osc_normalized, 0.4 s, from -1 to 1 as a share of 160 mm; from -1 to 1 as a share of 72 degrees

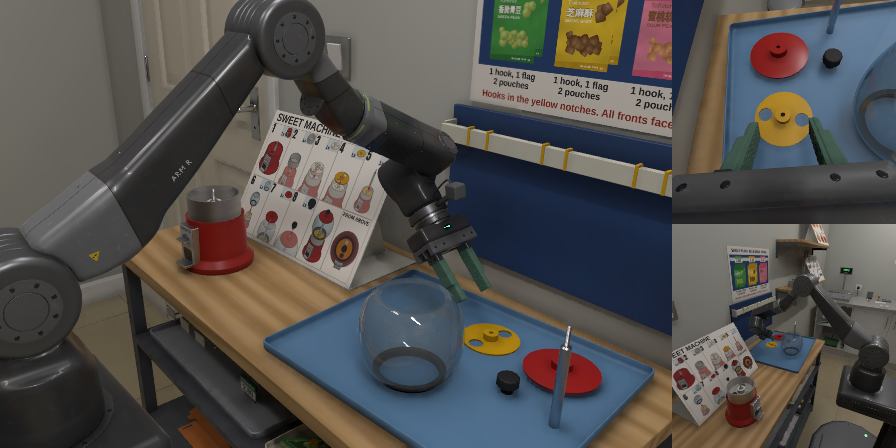R 691 -165 81, -1 -70 -71, -100 2 0, 54. Base. Camera -74 -699 560, 61 70 -37, 75 -66 0

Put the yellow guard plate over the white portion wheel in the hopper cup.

[0.001, -0.051, -0.056, 0.000, 0.000, 0.000, 0.02, 0.000, 0.000, 0.000]
